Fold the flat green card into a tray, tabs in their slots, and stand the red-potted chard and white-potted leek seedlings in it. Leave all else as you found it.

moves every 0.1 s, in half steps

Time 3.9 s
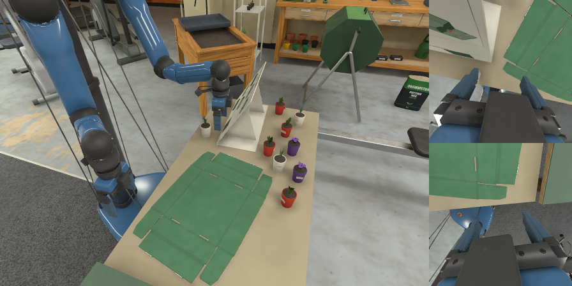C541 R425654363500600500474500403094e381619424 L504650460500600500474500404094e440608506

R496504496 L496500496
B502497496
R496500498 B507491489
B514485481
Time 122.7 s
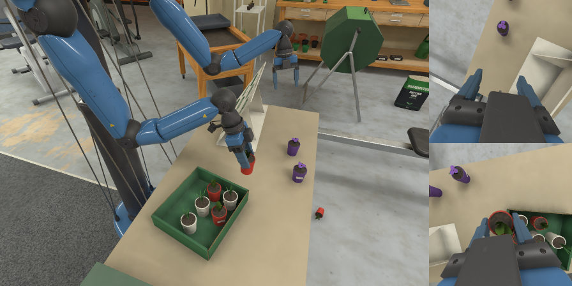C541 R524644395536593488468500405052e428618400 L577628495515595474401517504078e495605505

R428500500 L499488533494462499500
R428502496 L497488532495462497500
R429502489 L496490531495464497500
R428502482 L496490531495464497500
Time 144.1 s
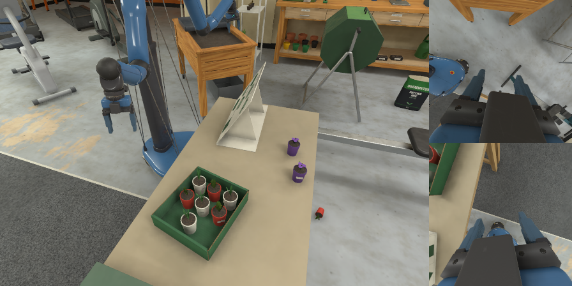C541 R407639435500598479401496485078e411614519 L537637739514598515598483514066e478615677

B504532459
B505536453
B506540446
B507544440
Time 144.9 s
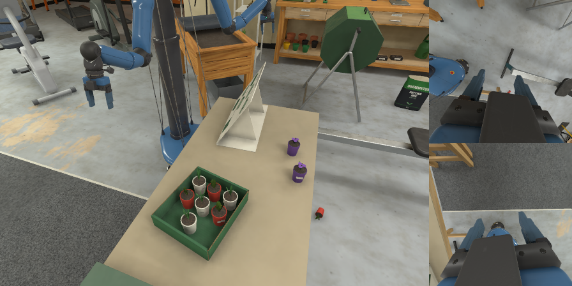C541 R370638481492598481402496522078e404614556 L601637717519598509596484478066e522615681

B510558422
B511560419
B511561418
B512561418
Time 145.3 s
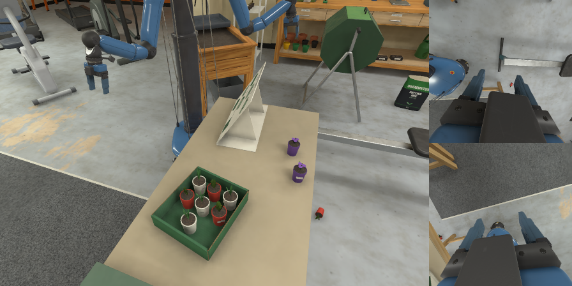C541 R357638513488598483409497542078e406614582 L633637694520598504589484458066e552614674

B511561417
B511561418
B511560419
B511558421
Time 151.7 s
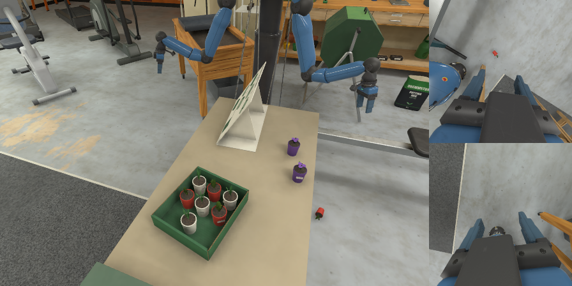C541 R398680665479598501489496599078e483654658 L695679522514598485510484402066e636655583

R500538500e500540500 L500538500e500540500
R500538500e500540500 L500538500e500540500
R500542500e500540500 L500540500e500540500
R500540500e500540500 L500540500e500540500
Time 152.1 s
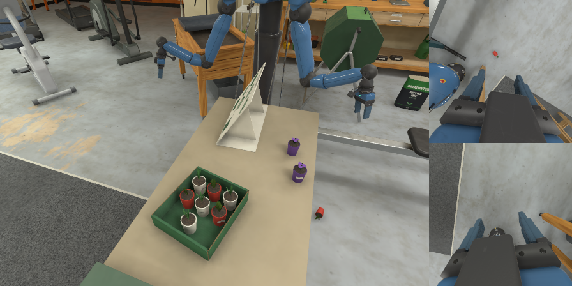C541 R398690665479598501489496599078e483663658 L695689522514598485510484402066e636663583

R500540500e500540500 L500540500e500540500
R500538500e500540500 L500538500e500540500
R500540500e500540500 L500540500e500540500
R500540500e500540500 L500540500e500540500
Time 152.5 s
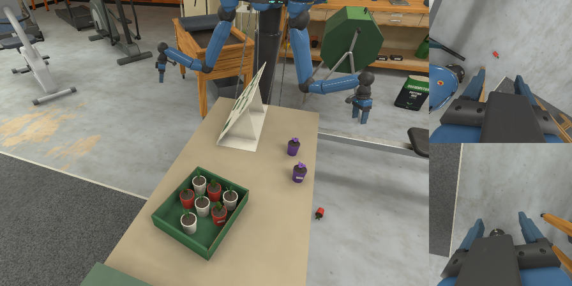C541 R398699665479598501489496599078e483672658 L695698522514598485510484402066e636672583

R502538501e500540500 L500538500e500540500
R502538501e500540500 L500538500e500540500
R500540500e500540500 L500540500e500540500
R500542500e500540500 L500542500e500540500
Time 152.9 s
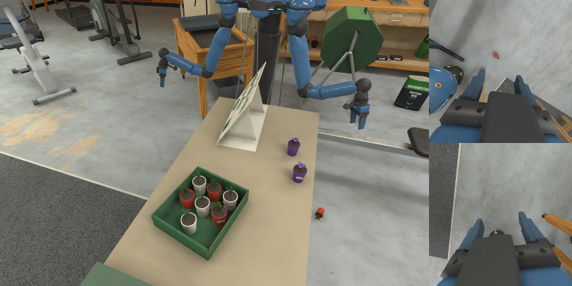C541 R398708665479598501489496599078e483681658 L695707522514598485510484402066e636681583

R500538500e498540499 L499538502e500540500
R500538500e500540500 L499538502e500540500
R500538500e500540500 L502538501e500540500
R500540500e500540500 L502540501e500540500
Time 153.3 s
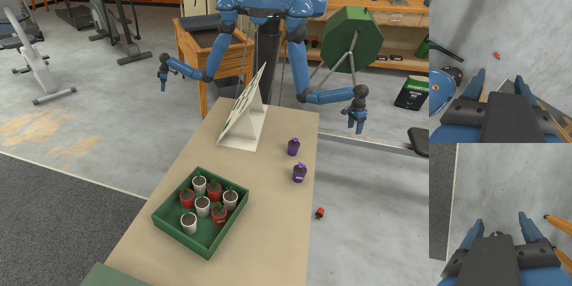C541 R398716665479598501489496599078e483690658 L695715522514598485510484402066e636690583

R500538500e500540500 L500540500e500540500
R500540500e500540500 L500540500e500540500
R500540500e500540500 L500540500e500540500
R500540500e500540500 L500538500e500540500
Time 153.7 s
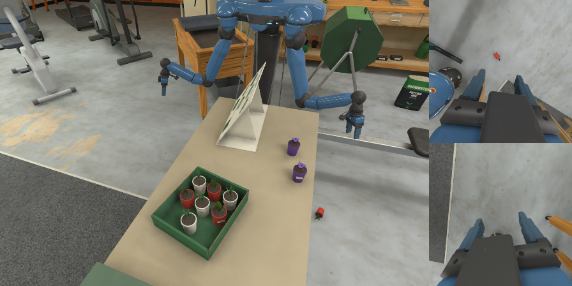C541 R398725665479598501489496599078e483699658 L695724522514598485510484402066e636699583

R500536500e498540499 L500536500e501540498
R500532500e497540501 L500532500e502540496
R499526502e496536500 L500526500e504536497
R499520502e497526501 L500520500e502526496
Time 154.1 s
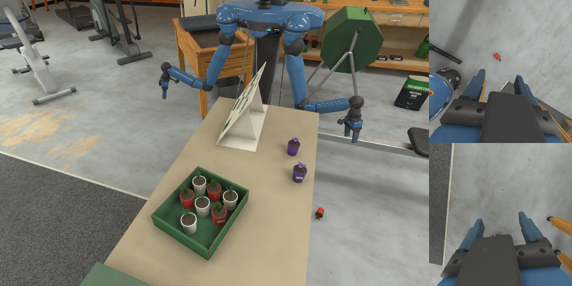C541 R398732665479598501489496599078e482707658 L695731522514598485510484402066e636708582

R500512500e500514500 L500514500e501514498
R500506500
hold
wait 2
L500502500
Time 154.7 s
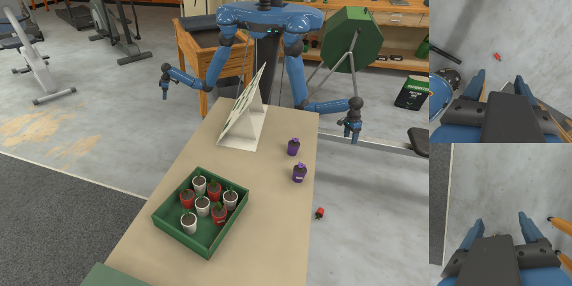C541 R398733665479598501489496599078e482709658 L695732522514598485510484402066e636709582

R500506500 L500506500
R500512500e500512500 L500512500e500512500
R500518500e500522500 L500518500e501522498
R500524500e498528499 L500522500e501528498
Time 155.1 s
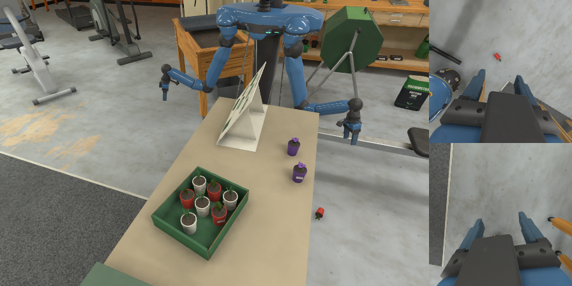C541 R398736665479598501489496599078e482711658 L695735522514598485510484402066e636712582

R500530500e500532500 L500528500e501532498
R500536500e500538500 L500536500e500538500
R500542500e500542500 L500544500e500540500
R500548500e503542499 L500548500e499542502
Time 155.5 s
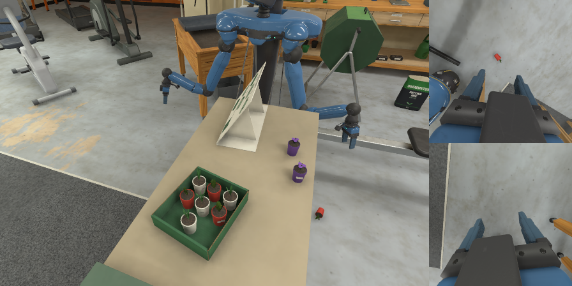C541 R398742665479598501489496599078e482719658 L695741522514598485510484402066e636720582

R500552500e504542500 L500550500e496542503
R500548500e503542499 L500548500e499542502
R500540500e500542500 L500542500e500542500
R500540500e500542500 L500542500e500542500
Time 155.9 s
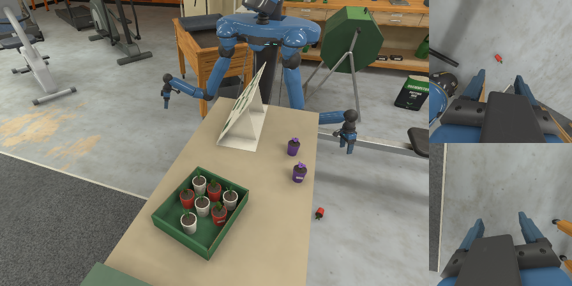C541 R398754665479598501489496599078e483729658 L695753522514598485510484402066e636729583

R500542500e500542500 L500542500e500542500
R500542500e502542501 L500542500e500542500
R500542500e500542500 L500540500e500542500
R500540500e500542500 L500538500e501542498
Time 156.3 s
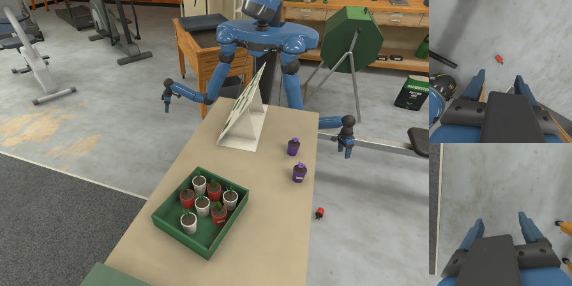C541 R398762665479598501489496599078e483738658 L695762522514598485510484402066e636738583

R500540500e500542500 L500540500e500542500
R500540500e500540500 L500540500e500540500
R500538500e500540500 L500540500e500540500
R500540500e500540500 L500542500e500540500
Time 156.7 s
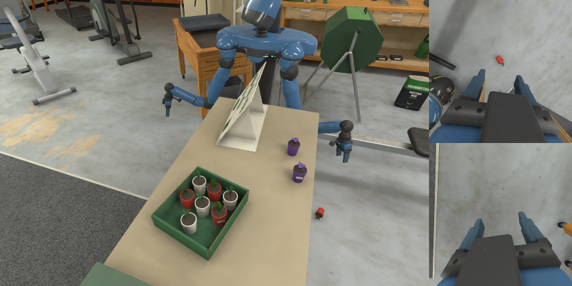C541 R398771665479598501489496599078e483747658 L695771522514598485510484402066e636747583

R500540500e500540500 L500540500e500540500
R500540500e500540500 L500538500e500540500
R500540500e500540500 L500538500e500540500
R500538500e500540500 L500538500e500540500
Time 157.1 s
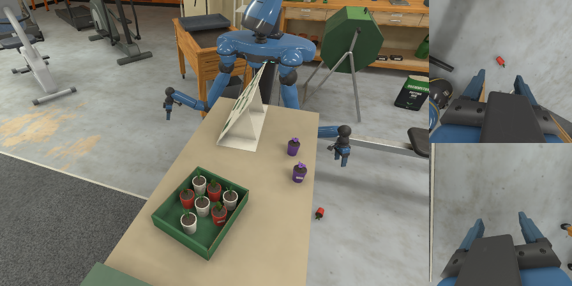C541 R398781665479598501489496599078e483756658 L695781522514598485510484402066e636756583

R500540500e502540501 L500542500e500540500
R500540500e500540500 L502542501e500540500
R502540501e500540500 L500540500e500540500
R500538500e500540500 L500536500e501540498
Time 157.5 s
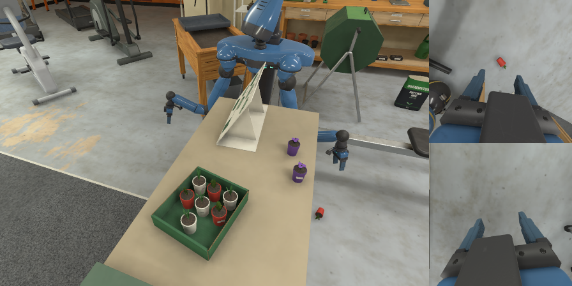C541 R398790665479598501489496599078e483765658 L695790522514598485510484402066e636765583

R500540500e500540500 L500538500e500540500
R500540500e500540500 L500540500e500540500
R500540500e500540500 L500542500e500540500
R500540500e500540500 L500542500e500540500
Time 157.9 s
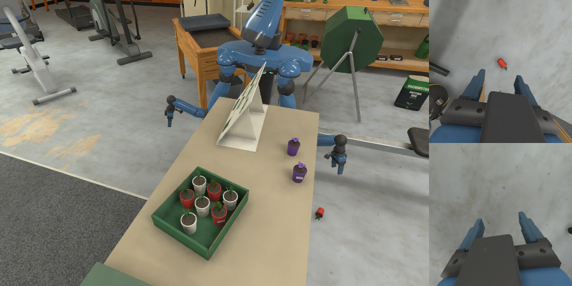C541 R398799665479598501489496599078e483774658 L695798522514598485510484402066e636774583

R500538500e500540500 L500538500e500540500
R500538500e500540500 L500536500e500540500
R500540500e500540500 L500540500e500540500
R500540500e500540500 L500540500e500540500
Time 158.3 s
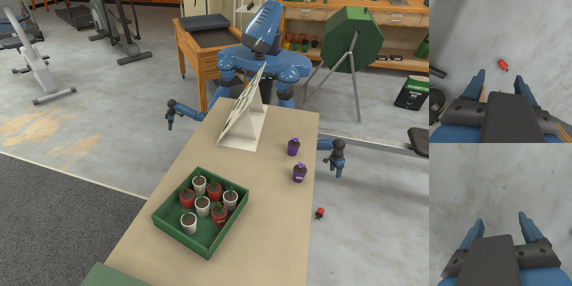C541 R398808665479598501489496599078e483782658 L695807522514598485510484402066e636783583

R500540500e500540500 L500538500e500540500
R500538500e500540500 L500538500e500540500
R500538500e500540500 L500540500e500540500
R500540500e500540500 L500540500e500540500
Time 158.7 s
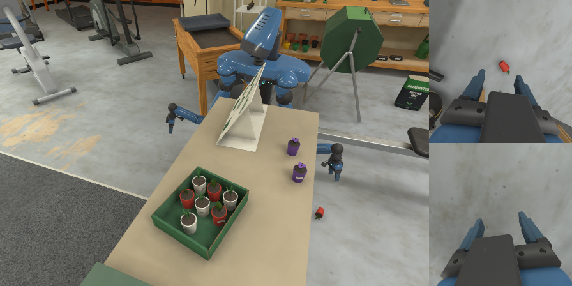C541 R398817665479598501489496599078e483791658 L695816522514598485510484402066e636792583

R500540500e500540500 L500540500e500540500
R500538500e500540500 L500536500e500540500
R500532500e497540501 L500532500e503538499
R500524500e496536500 L500524500e504534497
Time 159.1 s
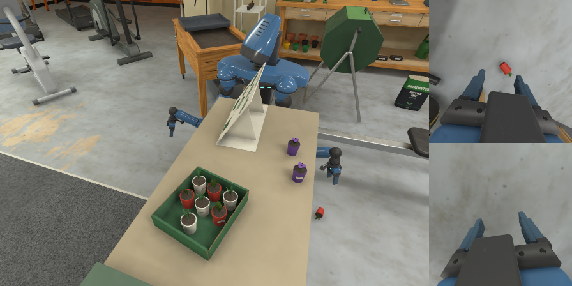C541 R398825665479598501489496599078e483800658 L695824522514598485510484402066e636801582

R500516500e497524501 L500518500e503524499
R500510500e500512500 L500510500e500512500
hold
L500502500
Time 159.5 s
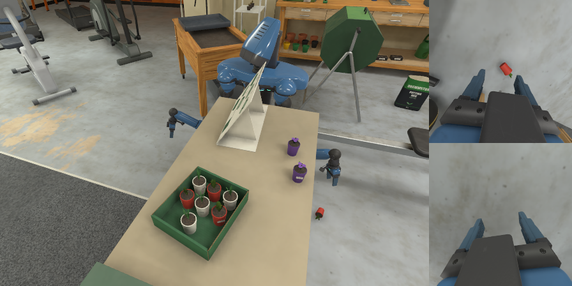C541 R398827665479598501489496599078e482803658 L695826522514598485510484402066e636804582

hold
hold
hold
L487530487498484504504
L474560471497470505500
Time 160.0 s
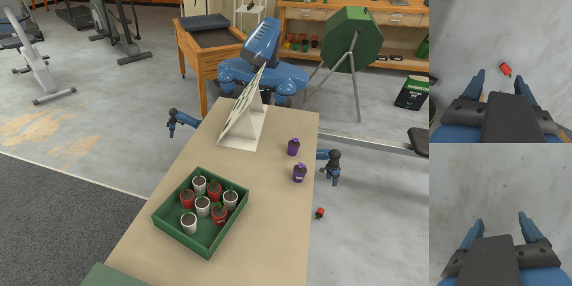C541 R398828665479598501489496599078e482803658 L694829521514598485515483403066e636804582

L469570464497464505500
L470568465496464507500
L470568467496464507500
L468568466495464506500
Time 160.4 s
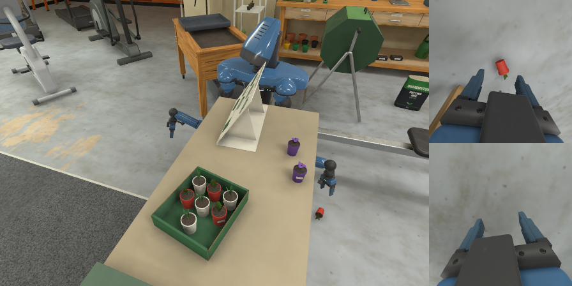C541 R398828665479598501489496599078e482803658 L687845513513598487541483411070e632805582

L469566464495464506500
L470566465495464506500
L472566462496464507500
L477564457496464507500
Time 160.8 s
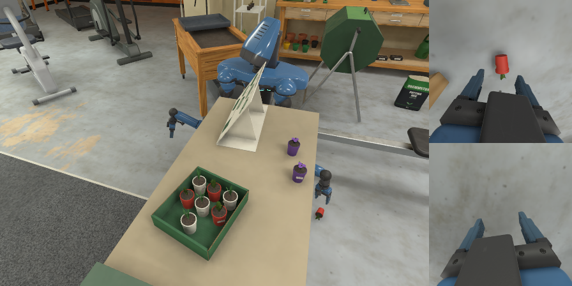C541 R398828665479598501489496599078e482803658 L681858506512599487563483424070e630804579

L483562454495464506500
L487558454495466506500
L494534472498480504500
L498508490
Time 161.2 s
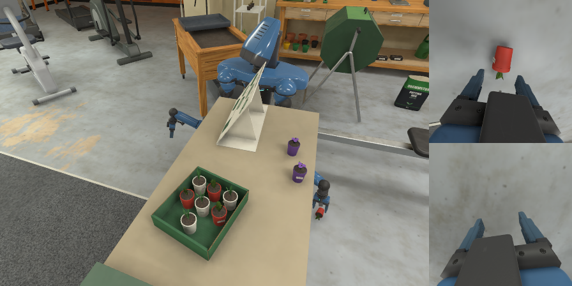C541 R398828665479598501489496599078e482803658 L678871497510599488581485443070e632801572

hold
L500500500498500499500
hold
hold
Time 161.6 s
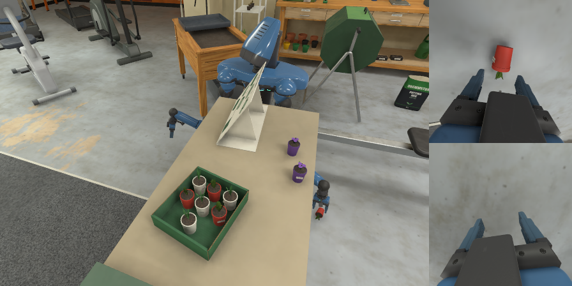C541 R398828665479598501489496599078e482803658 L678871496511599487581484444070e632802572

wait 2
L502498501
L504498500
L503498499
hold
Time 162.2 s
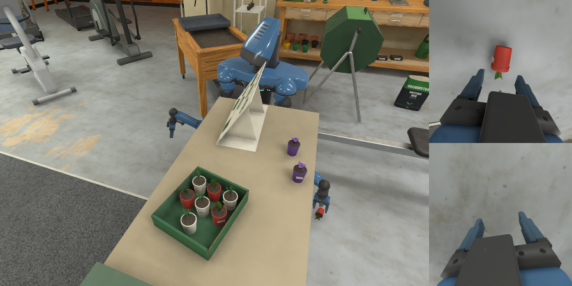C541 R398828665479598501489496599078e482803658 L678871496511599487581484444070e633801572

hold
hold
L504528497
L505554494504500497500
L506564492
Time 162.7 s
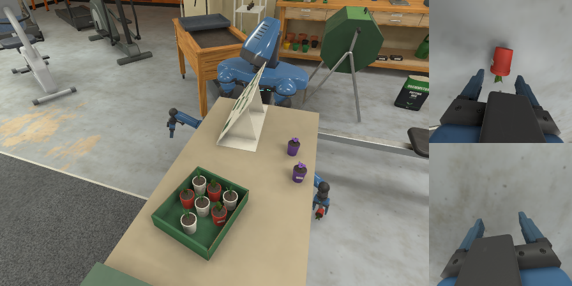C541 R398828665479598501489496599078e482803658 L679877496511599489581484443070e634800570

L506558492502500496500
L506544496
L504526497501500498480
L503512499
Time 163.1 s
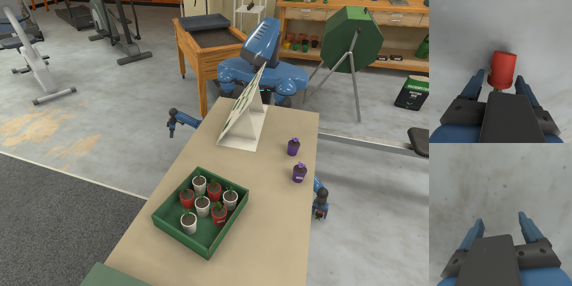C541 R398828665479598501489496599078e482803658 L680887494513599490581484443070e637796564

L501506498
hold
hold
hold
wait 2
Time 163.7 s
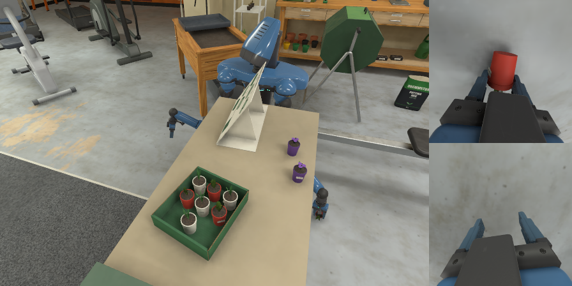C541 R398828665479598501489496599078e482803658 L680888494513599490581483443052e637796563

L499482502
L498462504
L496440503496498503500
L495426502493498505500
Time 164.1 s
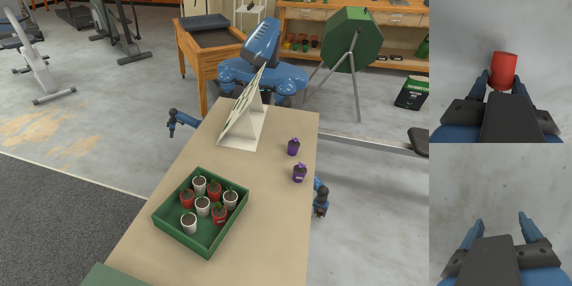C541 R398828665479598501489496599078e482803658 L680880495512599489581484444052e635799568

L495430493484498510500
L495442484475498514500
L493448479471498517500
L495448479471498517500
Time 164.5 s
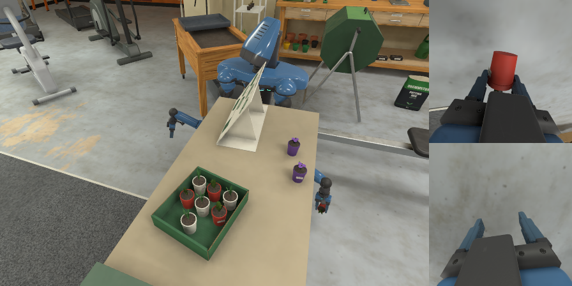C541 R398828665479598501489496599078e482803658 L678866492503596473584483448052e633802575

L495448478471498519500
L495448479471496519500
L495446479471496517500
L495446479471498517500
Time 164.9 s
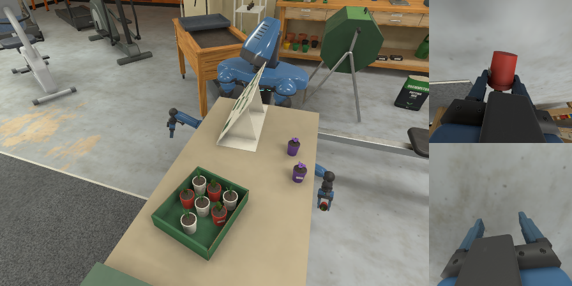C541 R398828665479598501489496599078e482803658 L677855487491588452587483454052e634804579

L495446479471498517500
L495446479471498517500
L496446480471498519500
L495444482471498519500
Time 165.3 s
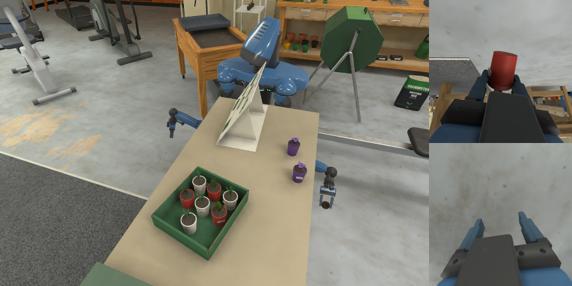C541 R398828665479598501489496599078e482803658 L676843483481573434590486459052e634804582

L495444482471496517500
L495444482471496517500
L497446483471498517500
L497444483471498517500
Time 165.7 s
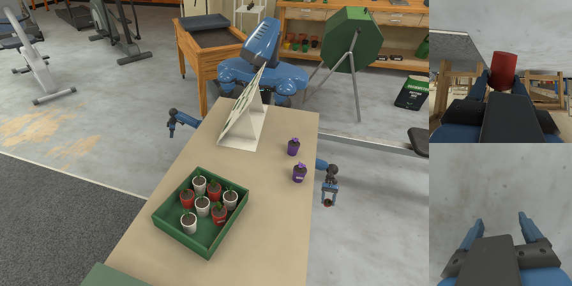C541 R398828665479598501489496599078e482803658 L675831479475554420592489463052e635805584

L495444482471498519500
L495442482471498519500
L497442483471496517500
L497442483471496517500
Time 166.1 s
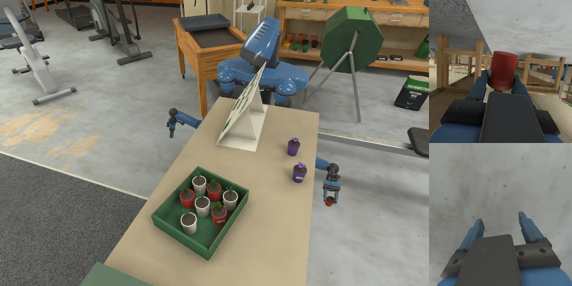C541 R398828665479598501489496599078e482803658 L674818475471532410594495467052e635805584

L496444485471498519500
L498446486471498517500
L500466491482498509500
L499488497
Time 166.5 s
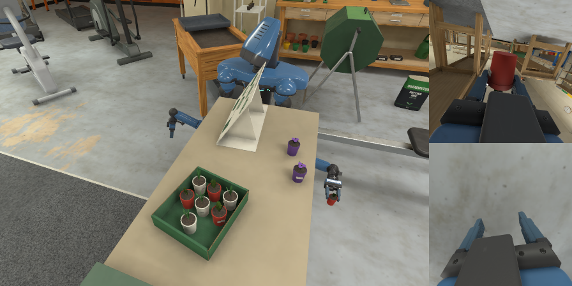C541 R398828665479598501489496599078e482803658 L674808472470512405595499469052e635805584

hold
hold
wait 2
R500496500 L500496500
R500490500e500490500 L500488500e500490500
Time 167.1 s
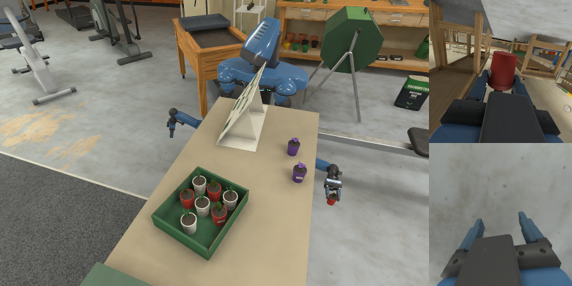C541 R398827665479598501489496599078e482803658 L674807472470511405595499469052e635805584

R500482500e500480500 L500480500e500480500
R500476500e502474501 L500474500e500472500
R500470500e500468500 L500470500e500468500
R500462500e500462500 L500462500e500462500
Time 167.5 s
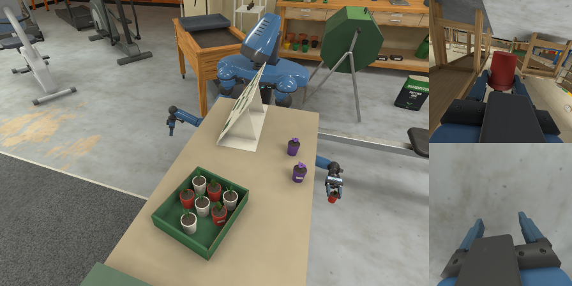C541 R398821665479598501489496599078e482798658 L674801472470511405595499469052e635799584

R500454500e500458500 L500456500e500460500
R500450500e497458501 L500450500e500458500
R500450500e497458501 L500448500e500460500
R500456500e498460499 L500454500e500460500
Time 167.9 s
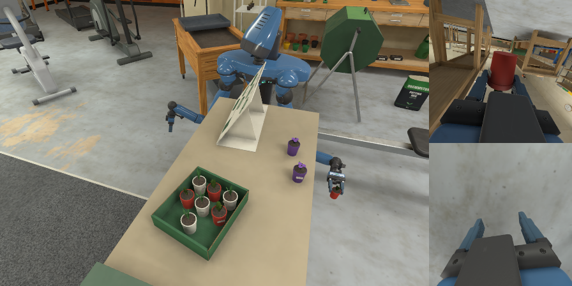C541 R398810665479598501489496599078e482789658 L674790472470511405595499470052e635790584

R500462500e500460500 L500460500e500460500
R500460500e500460500 L500458500e500460500
R500460500e500460500 L500460500e500460500
R500460500e500460500 L500460500e500460500
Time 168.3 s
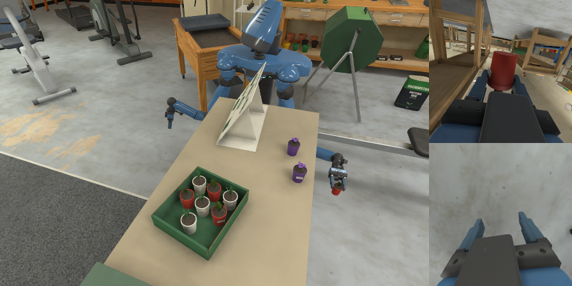C541 R398801665479598501489496599078e482780658 L674781472470511405595499469052e635781584

R500462500e500460500 L499462502e500460500
R500460500e500460500 L499460502e500460500
R500460500e500460500 L502460501e500460500
R500458500e500460500 L502456501e501460498
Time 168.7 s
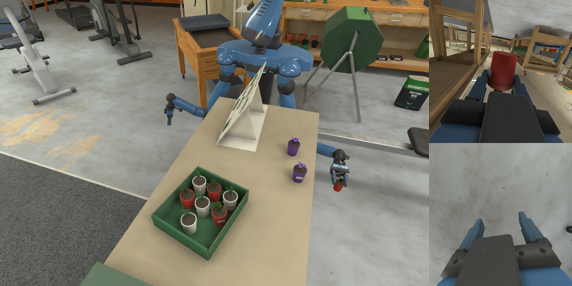C541 R398792665479598501489496599078e482771658 L674772472470511405595499469052e635773584

R500458500e500460500 L500458500e500460500
R499460502e500460500 L500460500e500460500
R499462502e500460500 L500462500e500460500
R500462500e500460500 L500460500e500460500
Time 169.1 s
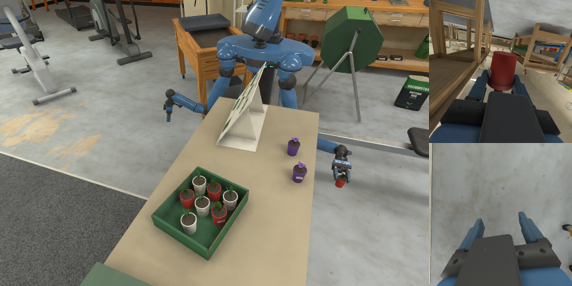C541 R398784665479598501489496599078e482762659 L674763472470511405595499469052e635764584

R500458500e500460500 L500458500e500460500
R500458500e500460500 L500458500e500460500
R500460500e500460500 L500460500e500460500
R500464500e502460501 L500462500e500460500
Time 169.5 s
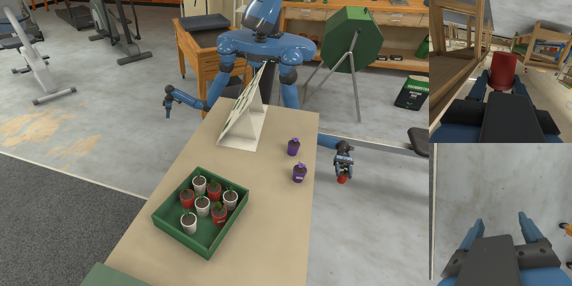C541 R398776665479598501489496599078e482753658 L674756472470511405595499469052e635755584

R500460500e500460500 L500460500e500460500
R500460500e500460500 L500460500e500460500
R500458500e500460500 L500458500e500460500
R500460500e500460500 L500458500e500460500
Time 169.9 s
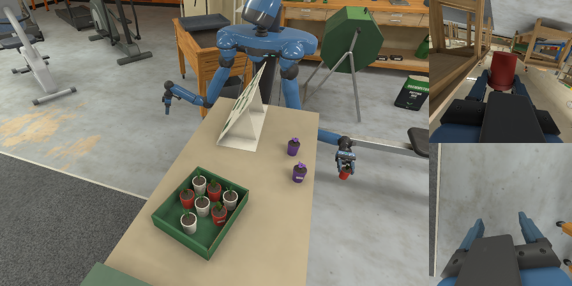C541 R398766665479598501489496599078e482744658 L674746472470511405595499469052e635746584

R500458500e500460500 L500458500e500460500
R500460500e500460500 L500460500e500460500
R500462500e500460500 L500460500e500460500
R500462500e500460500 L500460500e500460500
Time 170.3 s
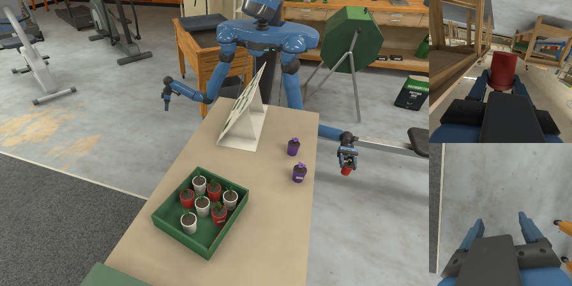C541 R398757665479598501489496599078e482735658 L674737472470511405595499469052e635737584

R500460500e500460500 L500460500e500460500
R500460500e500460500 L500460500e500460500
R500458500e500460500 L500458500e500460500
R500458500e500460500 L499458502e500460500
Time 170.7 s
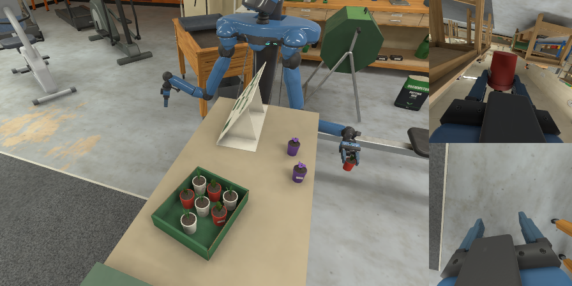C541 R398748665479598501489496599078e482726658 L674728472470511405595499469052e635728584

R500462500e502460501 L499462502e500460500
R500470500e504462500 L500468500e500460500
R500476500e504466500 L500474500e500464500
R500482500e503478499 L500482500e500476500
